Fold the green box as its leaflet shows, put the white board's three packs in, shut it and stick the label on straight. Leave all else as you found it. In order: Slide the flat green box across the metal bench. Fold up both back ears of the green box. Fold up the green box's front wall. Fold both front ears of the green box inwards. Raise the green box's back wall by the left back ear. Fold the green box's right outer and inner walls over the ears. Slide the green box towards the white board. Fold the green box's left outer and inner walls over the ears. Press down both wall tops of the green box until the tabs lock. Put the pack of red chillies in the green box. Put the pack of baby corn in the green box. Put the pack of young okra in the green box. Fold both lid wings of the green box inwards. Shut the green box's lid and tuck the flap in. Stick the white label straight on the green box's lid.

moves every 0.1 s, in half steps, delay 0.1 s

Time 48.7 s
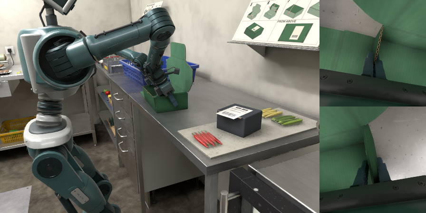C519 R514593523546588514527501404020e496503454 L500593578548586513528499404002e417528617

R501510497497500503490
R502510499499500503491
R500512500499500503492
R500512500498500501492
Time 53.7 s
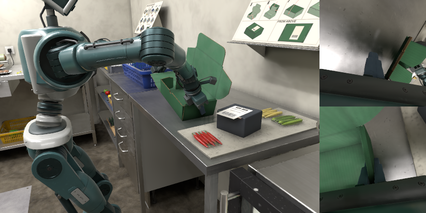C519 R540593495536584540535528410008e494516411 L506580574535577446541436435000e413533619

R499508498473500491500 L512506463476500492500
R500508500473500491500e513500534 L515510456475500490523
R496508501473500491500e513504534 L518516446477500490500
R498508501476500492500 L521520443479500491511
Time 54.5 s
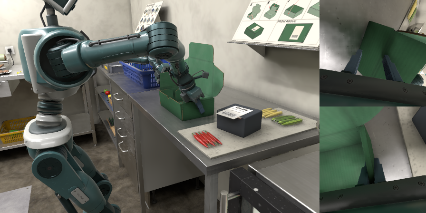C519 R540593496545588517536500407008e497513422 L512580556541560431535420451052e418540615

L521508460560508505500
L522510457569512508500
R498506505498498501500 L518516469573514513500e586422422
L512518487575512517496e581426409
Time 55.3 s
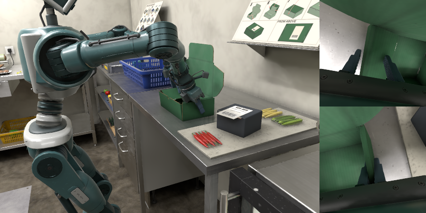C519 R540593495545588516536499407008e497513422 L518584546522598501536493407054e447515589

hold
hold
hold
hold
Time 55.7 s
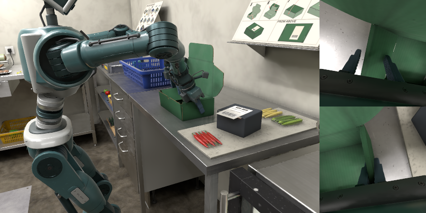C519 R540593496545588516536499407008e497513422 L517585546520598508538500407054e448514586

L504522500507500489500
L509540496510500477500
L506542500511502472500
L504534509510502475492
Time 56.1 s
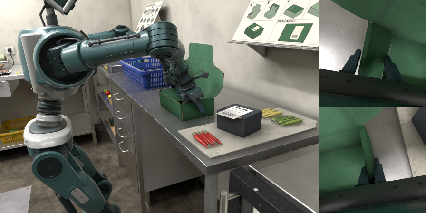C519 R540593496545588516536499407008e497513422 L519590546530595512538500407054e449515586

L501526515509500477500
L501520513507500485484
L500510511503500492500
L498502511501500497485
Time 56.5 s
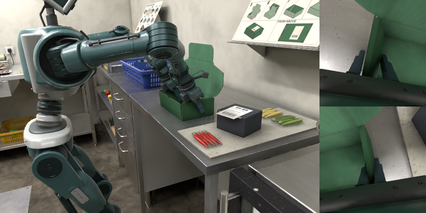C519 R540593496545588516536499407008e497513422 L519594548543589517537500407035e448516588

L498496511
L499492509501500502484
L500492504
L500496504
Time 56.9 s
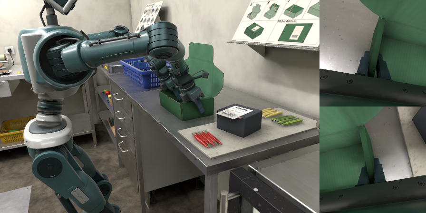C519 R540593496545588517536500407008e497513422 L518594550543588517537500407014e447515589

hold
hold
L500498500500500500495
L500498500500500500495
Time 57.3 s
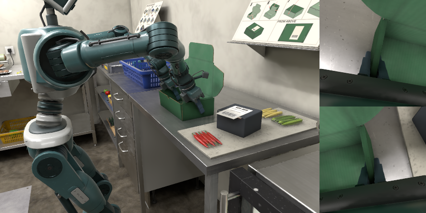C519 R540593496545588517536500407008e497513422 L518594550543589517537500407010e446515590

L501500497500500500495
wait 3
L501502497
hold
L500500500
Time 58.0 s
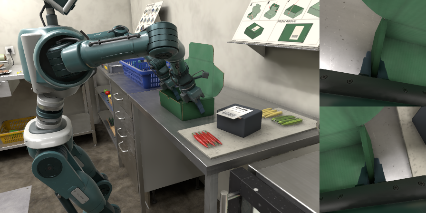C519 R540593496545588517536499407008e497513422 L518594550543589517537500407008e447515590

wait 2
R499522498 L500514500
R499536498 L500526500
R499546496 L499532498
R499552496 L499538498
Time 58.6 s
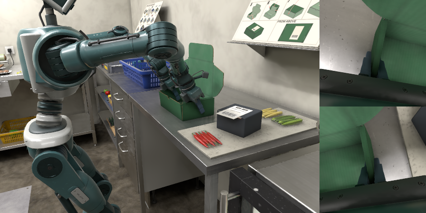C519 R540593496545588516536499407008e497513423 L518594550543589517537499407009e447516590

hold
R499552496499500503510 L499538498502500499510
R499552496497500503507 L499538498502500499506
hold
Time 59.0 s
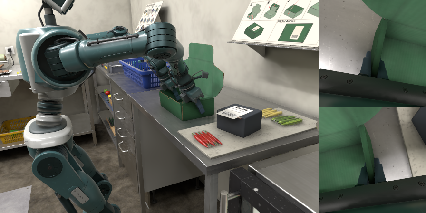C519 R539595496545588516536499407013e498514423 L518595550543589517537499407012e447517589

hold
R507530497499500498509 L503528501504500499509
hold
R507530497
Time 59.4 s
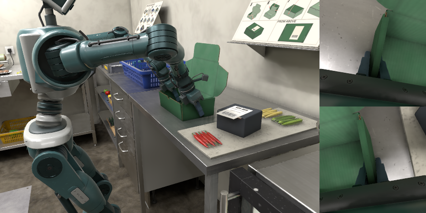C519 R539596496543589516537499407018e498515423 L518596550543589516537499407015e447517589

hold
hold
hold
hold
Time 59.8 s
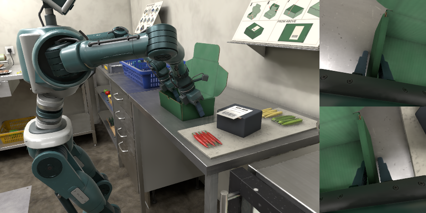C519 R539596496543589516537499407024e498515423 L518596550543589516537499407023e447517589

hold
hold
hold
hold
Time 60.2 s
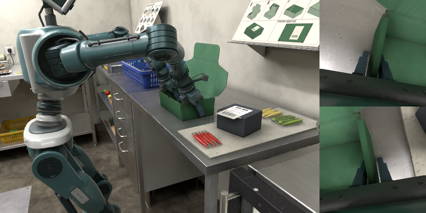C519 R539596496543589516537499407024e498515423 L518596550543589516537499407023e447517589

hold
hold
hold
hold
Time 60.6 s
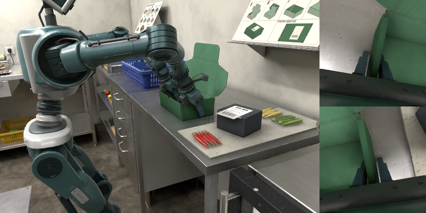C519 R539596496543589516537499407024e498515423 L518596550543589516537499407023e447517589

hold
R507534497 L503532503
R507538497 L501538504
R507540497 L501540504
L501540504
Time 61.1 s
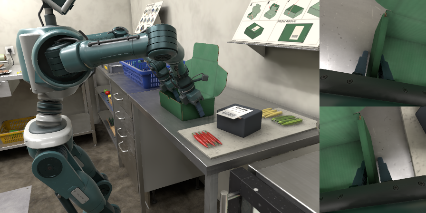C519 R539596496543589516537499407024e498515423 L518596550543589516537499407023e447517589

R507540497
L503540503
hold
hold
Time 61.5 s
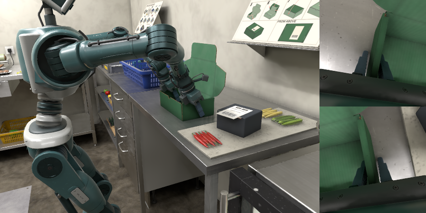C519 R539596496542589516537499407024e498515423 L518596550542589516537499407023e447517589

R509540496
R509540496500502494500
R509542496 L503532503
R509544496 L503524503
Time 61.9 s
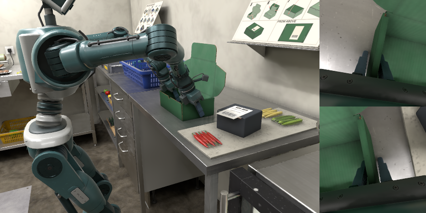C519 R539596496543589516537500407024e498515423 L518596550542589516537499407023e447517589

R509546496 L503516503
R509546496 L503508503
L503508503
R509546496
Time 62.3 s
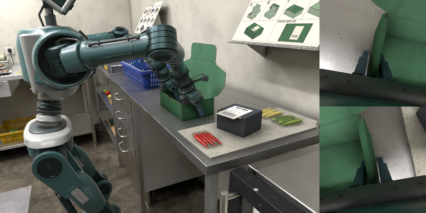C519 R539596496542589517537500407024e498515423 L518596550542589517537500407023e447517589

hold
hold
R503508490497502499500 L490478497499500503500
R496472484497500503503 L479446495497500508505
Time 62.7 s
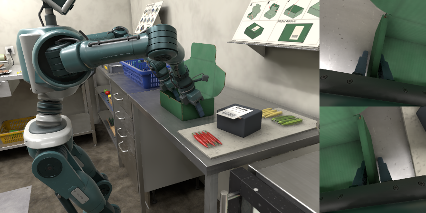C519 R539596496542589517537500407024e498515423 L518595550543588517537500407023e447517589

R492432484499500503500 L473418495495500510500
R485406482500502504511 L464410496495498515507
R479404472497508514500 L460416507487488518500
R478414459494518524510 L454432520481478518500e465464531
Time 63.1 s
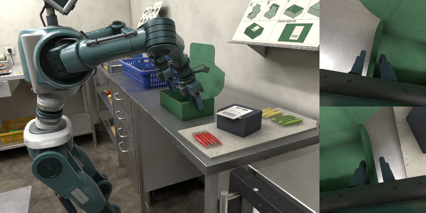C519 R536585493538591515537500407036e495509418 L512580549536592514537500407035e443508593

R482452441498538524500e479472467 L446458533475464514500e453478546
R484492425503556518509 L441480542471452509500
R487514415504566516500 L441492548469444508500
R487518415503568514508 L443494547468444506500
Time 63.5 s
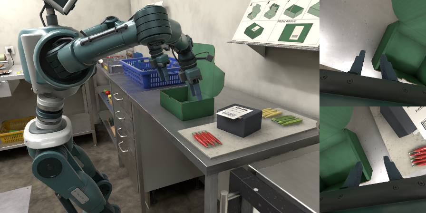C519 R532573481526596507511504401055e491503410 L501570555525597505559489420035e433503602

R487518415503570514500 L440494546468444506500
R488516417505570513508 L444494543472448504500
R491516420506568515500e472510455 L467496525482468505500
R492516424506566515509e473518457 L488500509
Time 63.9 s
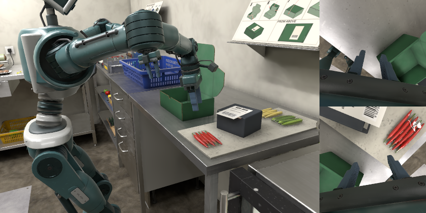C519 R530577463517599499461506408071e486507399 L488568565523597491586476454035e417506615

R498516426505568513500
R505518430505568513504
R519516444505568513500
R530514454504564511500
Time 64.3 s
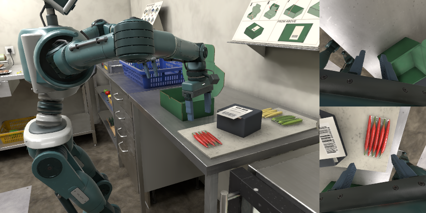C519 R529580447506600498421504439084e480511391 L487568566522597490588476459035e415507616

R522510474502540506500
hold
hold
hold
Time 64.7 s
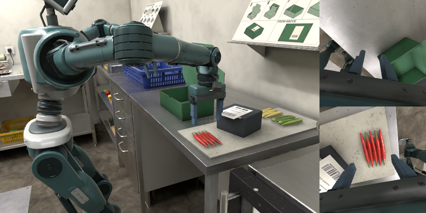C519 R533582441500600500406500466084e480512390 L487568566522597490588476459035e415506616

hold
hold
R500500500
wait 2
R495528491501506502497
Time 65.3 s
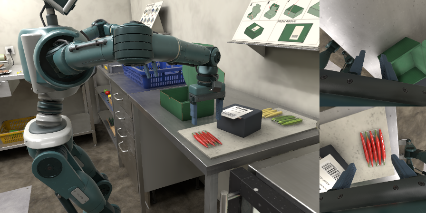C519 R533582441500600500406500465084e480512390 L487568566522597490588476459035e415507616

R489556483503510501496e492528486
R491566486
R498558494499502498497
R500542500
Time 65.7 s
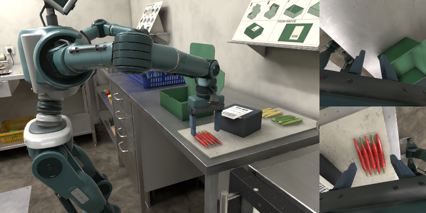C519 R532593438500600501405500470077e480516389 L487568566522597490588476459035e415507616

R500528500500500500497
R500514500
R500504500500500500497
hold
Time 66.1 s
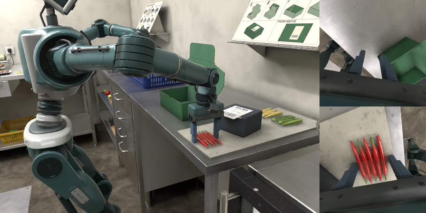C519 R532598438500600500405500470071e481518390 L487568566522597490588476459035e415507616

R500500500500500500497
hold
R500500500500500500497
hold
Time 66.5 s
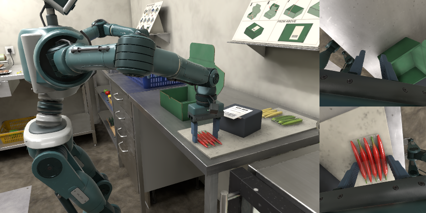C519 R532598438500600500405500470066e481518390 L487568566522597490588476459035e415507616

R500500500500500500497
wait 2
R500494500
R500484500
R500454500
R500434500
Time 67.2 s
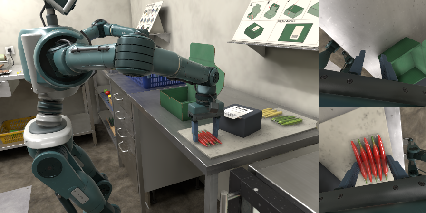C519 R532596438500600500405500470065e480518389 L487568566522597490588476459035e415507616

R500450500 L500500500
R500482500
hold
hold
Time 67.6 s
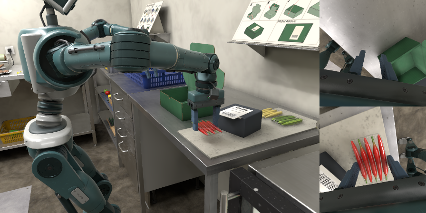C519 R532587438500600500405500470065e479516388 L487568566522597490588476459035e415507616

R487480544500476500500
R473460587503450501500
R471454609503440501500e536470549
R475460610503440503500e540468560
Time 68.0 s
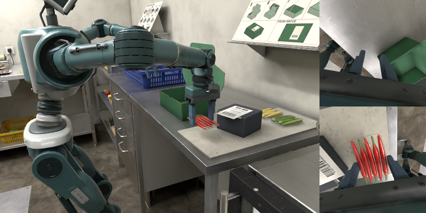C519 R529583447500600501411500454065e481514391 L487568566522597490588476459035e415507616

R481466614503440503500e544476571
R486474616503440501500e543480580
R489482618502442499500e542484589
R491488617502442499500e537490593
